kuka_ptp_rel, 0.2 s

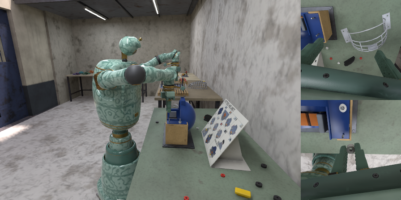R joints 111 32 -100 114 -113 100 20, 425 -106 1003, 1 -1 -100, 50 -87 1, 17. L joints 161 72 -132 125 154 -118 88, 354 338 1115, 0 0 -100, 0 100 0, 110. Torso joints 309. Base. Camera 689 -1061 1327, -36 90 -26, 93 37 -2

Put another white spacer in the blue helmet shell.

R: PTP_REL {A1 -3.14, A2 -2.95, A3 -0.78, A4 -1.20, A5 -2.03, A6 -2.07, A7 2.98}
R: GRIP(0.3)
L: PTP_REL {A1 0.07, A2 0.05, A3 -0.01, A4 0.04, A5 0.04, A6 -0.06, A7 0.05}
